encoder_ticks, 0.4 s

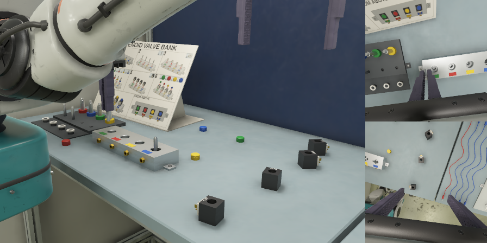R joints 163 63 -132 92 -61 115 -156, 360 -419 308, 0 0 -100, 0 -100 0, 128. L joints 117 29 -116 95 113 -78 49, 475 140 92, 0 1 -100, -15 -99 -1, 9. Torso joints 356. Base. Camera -188 -635 339, 77 58 -28, 60 -80 1
3899,2766,549,3092,1359,3358,271,128,3381,2382,732,3128,3331,1162,2606,9,356,0,0,2048

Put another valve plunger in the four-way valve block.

3900,2766,549,3091,1360,3359,270,128,3369,2237,772,3089,3360,1176,2711,0,356,0,0,2048
